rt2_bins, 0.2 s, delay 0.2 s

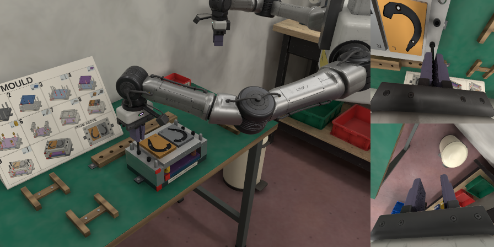R 521 -217 187, 0 0 -100, 27 -96 0, 31. L 648 504 153, 1 -1 -100, 53 85 0, 6. Base. Camera 321 1276 754, 19 -81 -56, -97 -23 1

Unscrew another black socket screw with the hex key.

0 128 128 128 128 128 128 172 128 128 131 128 128 127 255 128 128 128
